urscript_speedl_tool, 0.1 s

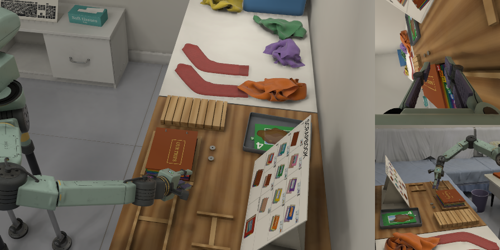R 8 1114 950, 49 55 67, -30 83 -47, 33. Base. Camera 1191, 1 68 74, 100 -1 0

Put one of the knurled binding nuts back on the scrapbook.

speedl(in_tool([0.071, -0.073, 0.048, -0.86, -0.24, -1.20]), a=5)
rq_move(184)
set_base([0.000, 0.000, 0.00])
